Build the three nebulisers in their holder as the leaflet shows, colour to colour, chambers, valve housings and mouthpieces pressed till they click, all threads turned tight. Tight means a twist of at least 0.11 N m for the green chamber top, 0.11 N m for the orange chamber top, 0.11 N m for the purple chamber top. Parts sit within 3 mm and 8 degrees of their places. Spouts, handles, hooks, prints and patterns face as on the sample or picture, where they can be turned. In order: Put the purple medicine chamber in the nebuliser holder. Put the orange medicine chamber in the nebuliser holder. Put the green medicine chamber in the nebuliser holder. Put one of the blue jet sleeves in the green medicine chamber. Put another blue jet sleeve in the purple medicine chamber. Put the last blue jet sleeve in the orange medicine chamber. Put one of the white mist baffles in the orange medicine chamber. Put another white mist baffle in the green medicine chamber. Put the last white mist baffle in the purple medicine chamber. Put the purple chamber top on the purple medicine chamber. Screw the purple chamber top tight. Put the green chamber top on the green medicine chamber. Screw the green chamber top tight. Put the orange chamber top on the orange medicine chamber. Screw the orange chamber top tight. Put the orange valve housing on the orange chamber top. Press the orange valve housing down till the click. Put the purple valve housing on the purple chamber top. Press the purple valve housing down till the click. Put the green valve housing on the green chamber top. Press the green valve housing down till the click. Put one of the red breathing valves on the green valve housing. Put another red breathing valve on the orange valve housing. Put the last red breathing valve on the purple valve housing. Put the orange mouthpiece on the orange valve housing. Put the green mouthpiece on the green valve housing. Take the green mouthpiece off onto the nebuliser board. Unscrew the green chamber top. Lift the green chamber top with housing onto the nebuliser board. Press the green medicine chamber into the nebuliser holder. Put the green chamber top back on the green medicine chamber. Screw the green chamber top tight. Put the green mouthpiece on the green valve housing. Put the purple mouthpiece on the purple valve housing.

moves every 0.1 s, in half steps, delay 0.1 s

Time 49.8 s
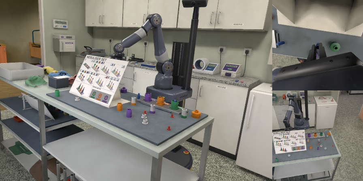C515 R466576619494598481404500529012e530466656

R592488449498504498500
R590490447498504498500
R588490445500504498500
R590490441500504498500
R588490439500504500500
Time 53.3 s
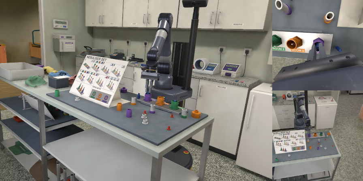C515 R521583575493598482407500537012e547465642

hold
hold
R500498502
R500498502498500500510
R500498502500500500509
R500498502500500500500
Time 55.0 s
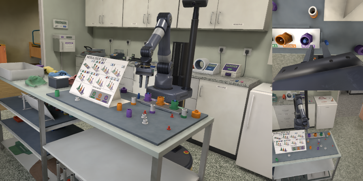C515 R514578586497600491409501541029e546464647

R474524538
R486524520504502498500
R496514510
hold
hold
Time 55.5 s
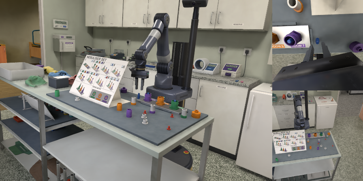C515 R507583595501600500411501545029e541465645

R500500500
hold
hold
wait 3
R500512502
R500524502
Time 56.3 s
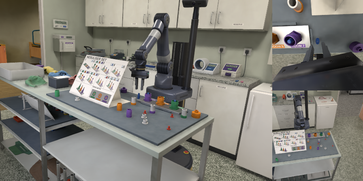C515 R507583595501600500411501545029e541465644

R500530500
R500528500
R500522502
R500514502
hold
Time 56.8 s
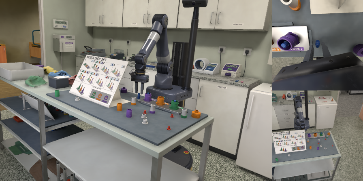C515 R507591595501600500411501545029e538467640

hold
R500500502500500502478
hold
R500498502500500500500
hold
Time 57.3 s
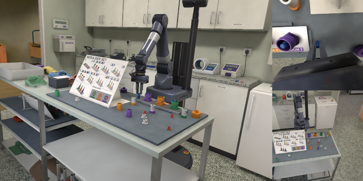C515 R507591595500600500411500545013e538468639

hold
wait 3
R500482500
R502460500
R508434492500496500500
R516420482500492500500
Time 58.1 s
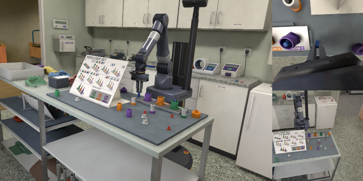C515 R508587595500600500411500545012e540466642

R534422464500488500500
R552436446500484500500
R564460432500480498500
R570478426500480498500
R572492424500480500500
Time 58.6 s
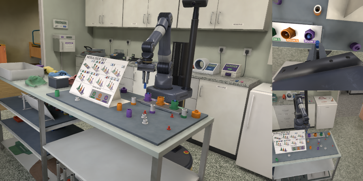C515 R519569583500600500406500533012e548464647

R572502424498480500500
R570510426498484498500
R562516434500488498500
R542522456
R522522476498498500500
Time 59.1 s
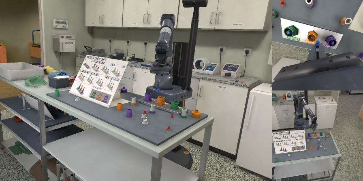C515 R537570563500600501402500518012e551468634

R508514492
hold
hold
hold
hold
hold
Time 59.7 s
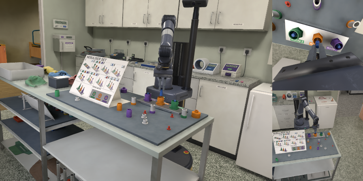C515 R541574560500600500401500517012e552469630

hold
R500508502
R498520502
R498526502
R500524502
R500524502
R500524502
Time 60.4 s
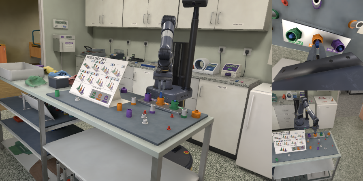C515 R540578560500600500401500517012e551471627

R498522502
R500520502
R500512502
R500504502
hold
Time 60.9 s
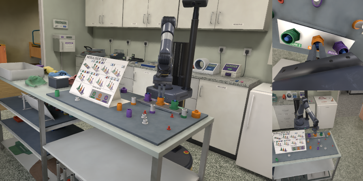C515 R541584559500600500401500517012e551472624

hold
R498498504500500500510
R498498502500500500509
R500498502
hold
hold
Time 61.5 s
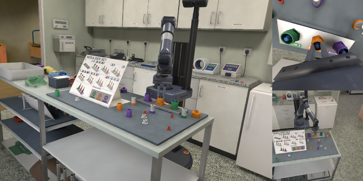C515 R541584560500600500401500517021e551472624

hold
R500488504
R500476508
R504466522
R508458538
R512444554
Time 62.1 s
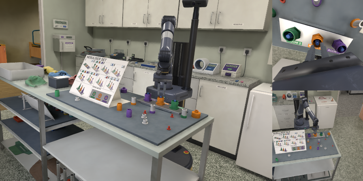C515 R541580562500600500401500517021e551470628

R514434566
R514428570
R514428570
R514432566
R514438562
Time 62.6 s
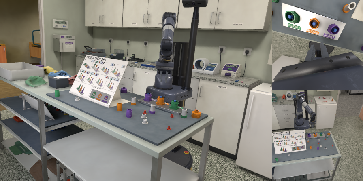C515 R544565576500600499401500517021e555462651

R510456546
R506472530
R502486514
hold
R500500502
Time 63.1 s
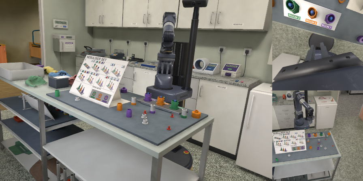C515 R547552589500600499401500517021e558461666

hold
hold
B500504500
B499511500
B499520500
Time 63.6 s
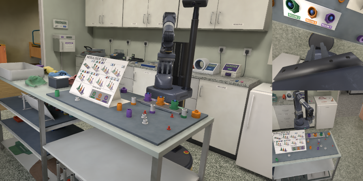C515 R547552589500600500401500517021e558461666

B499527500
R500500498 B499535500
B499541500
B499548500
B498555500
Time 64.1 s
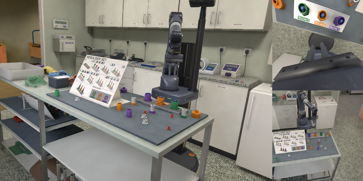C515 R560552579500600500401500517021e570461656

B498558501
B498563501
B498567500
B498569500
B498571500
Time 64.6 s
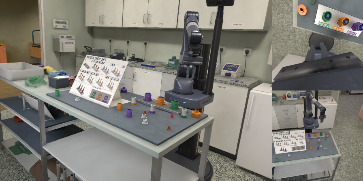C515 R582552560500600500401500516021e595461634

B497571500
B497572500
B498569501
B498568500
B498565500
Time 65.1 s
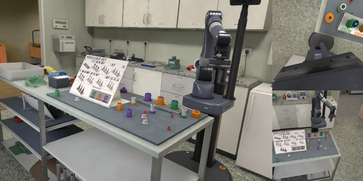C515 R614552533500600500401500516021e624461610

B498560500
B498556501
B498551500
B499545500
B499538500
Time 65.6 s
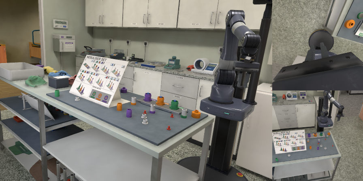C515 R639552512500600500401500516021e649461589

B499531500
B499523500
B500515500
B500507500
B500503498
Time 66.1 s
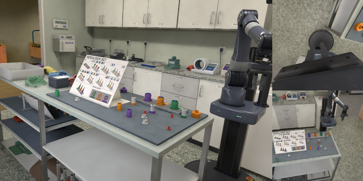C515 R651552502500600500401500516021e661461579

B500504493
B500509486
B500514479
B500518472
B500521465
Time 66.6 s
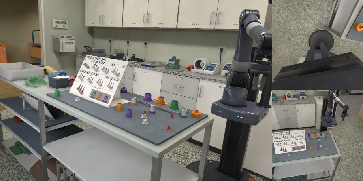C515 R650552500500600500402500520021e664461577

B501525459
B501530453
B502533447
B502537441
B502540436
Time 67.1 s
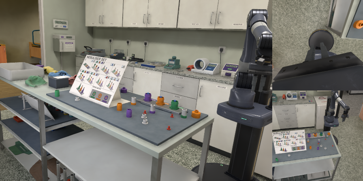C515 R646552495500600500407500536021e671461568

B502542433
B502545428
B503546426
B503549422
B504551419
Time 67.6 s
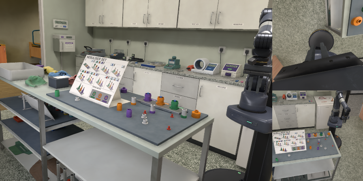C515 R637552487500600500419500558021e680461552

B504552417
B504552416
B503553415
B503553415
B504552417
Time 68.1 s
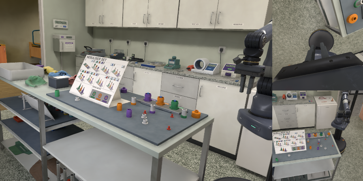C515 R624552481500600500441500581021e685461529

B504552416
B504550419
B503550420
B503548424
B503547425
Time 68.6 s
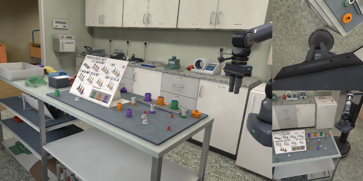C515 R610552480500600500469500595021e682461507

B503544429
B502541433
B502538439
B502536443
B501532449
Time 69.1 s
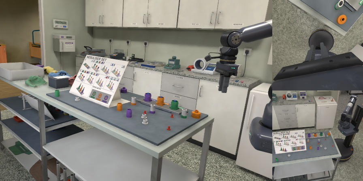C515 R598552482500600500494500600021e675461489

B501529454
B501525460
B500521467
B500517473
B500512480
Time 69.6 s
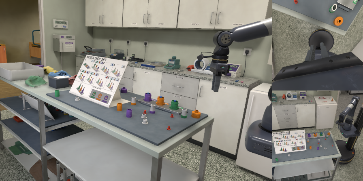C515 R591552485500600500511500599021e668461479

B500508486
hold
B500504498
B500508500
B500516500
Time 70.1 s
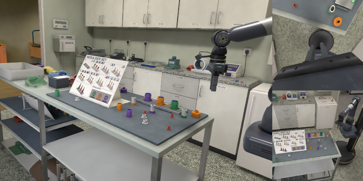C515 R589552486500600500516500599021e666461477

B500525501
B500533501
B500540501
B500546500
B500551500
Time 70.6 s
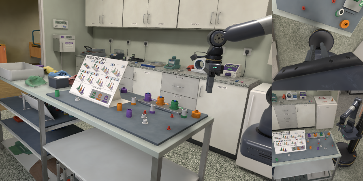C515 R580552475500600500515500599021e657461466

B500557501
B500561501
B500565501
B500568500
B500571501
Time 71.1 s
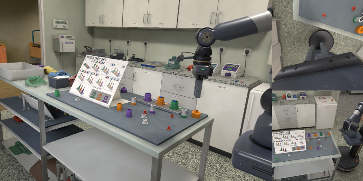C515 R559552451500600500515500599021e636461442

B500571501
B500571501
B500571500
B500569501
B500567501
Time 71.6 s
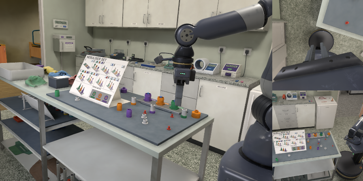C515 R536552425500600500515500599021e611461413

B500563501
B500560500
B500555500
B500549501
B500543501
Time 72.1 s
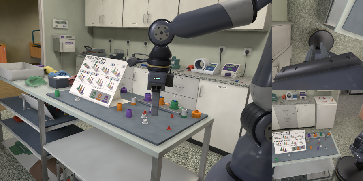C515 R511552396500600500515500599021e589461388

B500536500
B500530500
B500522500
B500513500
B500505500
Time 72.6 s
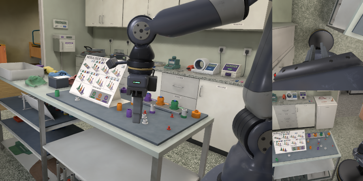C515 R499552382500600500514500599021e577461374

hold
hold
hold
hold
hold
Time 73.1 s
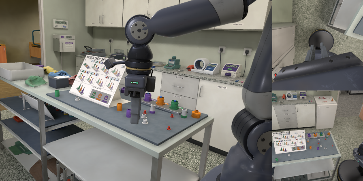C515 R499552381500600500514500599021e576461373

hold
B500502497
B501505491
B501509485
B501513478
B502517471
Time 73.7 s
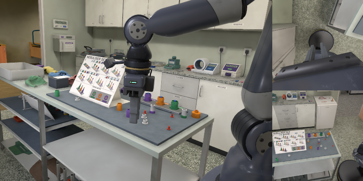C515 R498552382500600500517500599021e575461372

B503521465
B503525459
B504528453
B505531447
B505534443
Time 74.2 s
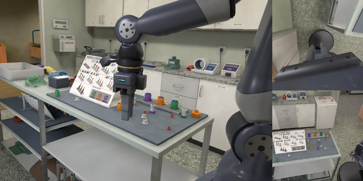C515 R492552387500600500530500595021e567461366

B505536439
B506539433
B507542428
B508544426
B508546422
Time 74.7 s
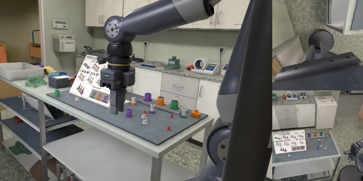C515 R484552397500600500552500585021e552461359

B508547419
B508547419
B509549416
B509550415
B508549416
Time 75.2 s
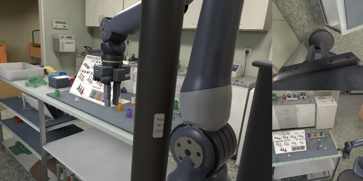C515 R479552411500600500573500568021e531461356

B509550414
B509549417
B508549418
B508548418
B508546420
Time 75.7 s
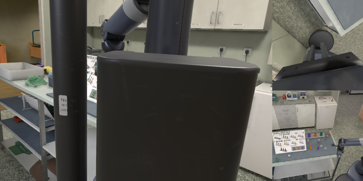C515 R477552428500600500591500541021e510461359

B508544425
B507543427
B506540432
B506538434
B506535440
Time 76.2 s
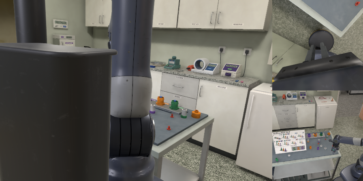C515 R481552445500600500599500511021e492461368

B505533445
B504530451
B503526455
B503522461
B503519468
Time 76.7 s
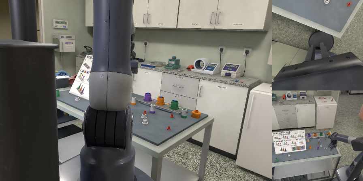C515 R486552454500600500600500491021e482461377

B502515475
B501511481
B500507488
B500504494
B500507499
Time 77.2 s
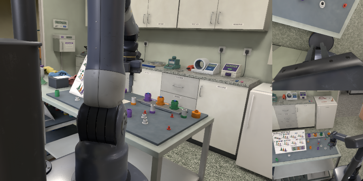C515 R489552458500600500598500482021e478461381

B499518500
B498533500
B497546500
B496555501
B496558501
